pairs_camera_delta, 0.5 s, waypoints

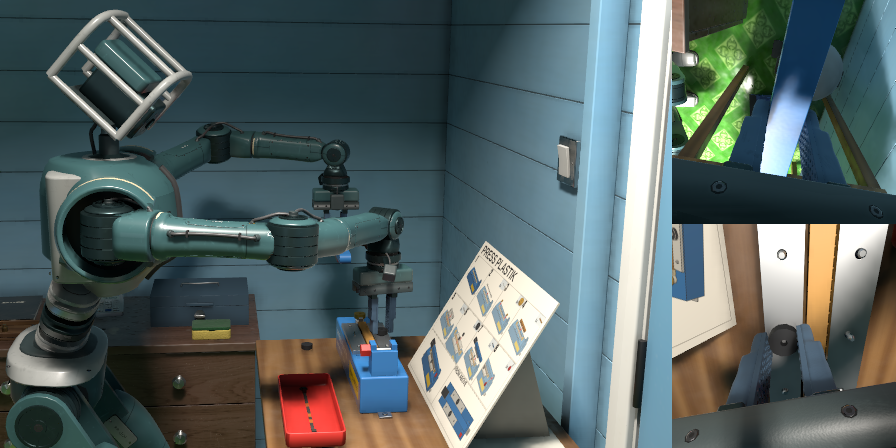R 90 203 1809, -1 98 20, -95 5 -32, 22. L -2 33 2245, -1 98 20, 99 -1 12, 25. Base. Camera 1477, 2 -98 -21

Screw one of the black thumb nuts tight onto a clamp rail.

R: position x=+0 y=+0 z=+0 rotation rx=-0.3 ry=+23.8 rz=+5.0 grip=-22 | L: position x=+0 y=-1 z=+0 grip=-25 | base forward=+0 left=+0 turn_left=+0.0
